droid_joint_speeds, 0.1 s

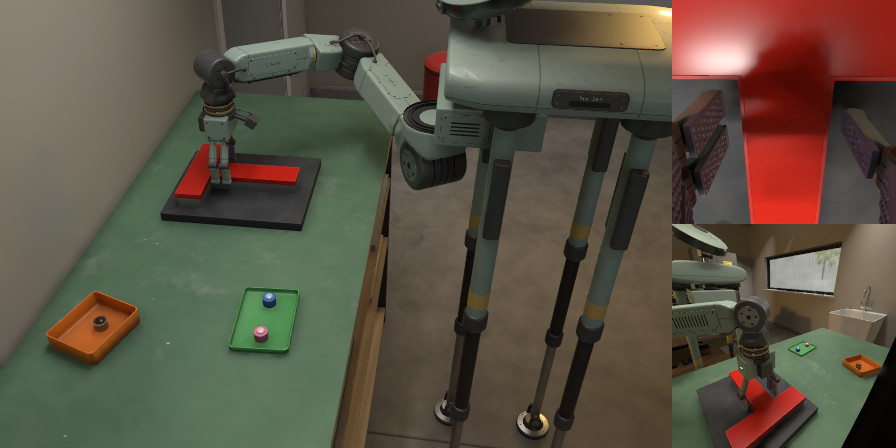R joints 60 105 -78 104 -72 97 -134, 697 -46 66, 0 1 -100, 2 -100 -1, 80. Torso joints 596. Base. Camera 217 1263 943, 13 -78 -61, -99 -16 -1

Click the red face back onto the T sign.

[-0.01, 0.04, 0.05, -0.04, 0.04, 0.04, -0.01, 0.24, 0.000, 0.000, 0.000, 0.00]
